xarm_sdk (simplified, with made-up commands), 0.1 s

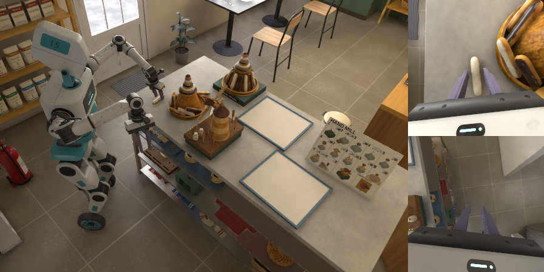R 503 -364 314, 13 -22 -97, -87 -50 0, 32. L 482 368 29, 14 22 -97, 85 -53 0, 45. Base. Camera 729 -1347 1469, 4 68 -73, 100 0 5
right.set_servo_cartesian([503.3, -364.2, 314.5, -179.9, -14.9, -60.1])
right.set_gripper_position(211)
left.set_servo_cartesian([481.7, 367.5, 29.3, 180.0, -14.9, 58.3])
left.set_gripper_position(301)
base.move(0.0, 0.0, 0.0)

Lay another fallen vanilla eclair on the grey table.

right.set_servo_cartesian([503.6, -364.2, 314.0, -179.9, -14.8, -60.1])
left.set_servo_cartesian([484.3, 366.2, 34.3, 180.0, -15.0, 58.3])
base.move(0.1, 0.0, 0.0)
